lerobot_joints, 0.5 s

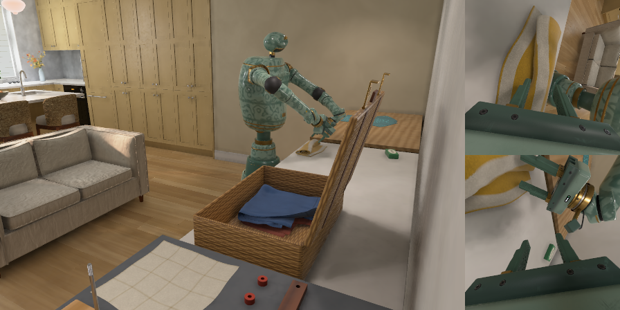R joints 91 53 -125 100 -5 15 145, 492 -158 934, 33 76 -56, 2 58 81, 52. L joints 65 1 -86 51 135 -98 -9, 396 -57 855, -56 -35 -75, -80 -2 60, 46. Torso joints 378. Base. Camera 939 -2135 1405, -47 83 -30, 87 49 -1
{"right_j1.pos": 91.4, "right_j2.pos": 52.6, "right_j3.pos": -125.2, "right_j4.pos": 99.5, "right_j5.pos": -4.6, "right_j6.pos": 15.3, "right_j7.pos": 145.4, "right_grip.pos": 47, "left_j1.pos": 64.9, "left_j2.pos": 0.9, "left_j3.pos": -85.7, "left_j4.pos": 50.6, "left_j5.pos": 135.4, "left_j6.pos": -97.8, "left_j7.pos": -9.2, "left_grip.pos": 42, "t1.pos": 378.3, "forward.pos": 0.0, "left.pos": 0.0, "turn_left.pos": 0.0}

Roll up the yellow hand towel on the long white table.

{"right_j1.pos": 98.5, "right_j2.pos": 48.1, "right_j3.pos": -132.2, "right_j4.pos": 106.1, "right_j5.pos": -8.5, "right_j6.pos": 0.8, "right_j7.pos": 143.0, "right_grip.pos": 53, "left_j1.pos": 69.3, "left_j2.pos": 9.7, "left_j3.pos": -87.8, "left_j4.pos": 70.4, "left_j5.pos": 124.9, "left_j6.pos": -91.3, "left_j7.pos": -2.4, "left_grip.pos": 50, "t1.pos": 378.3, "forward.pos": 0.0, "left.pos": 0.3, "turn_left.pos": 0.0}
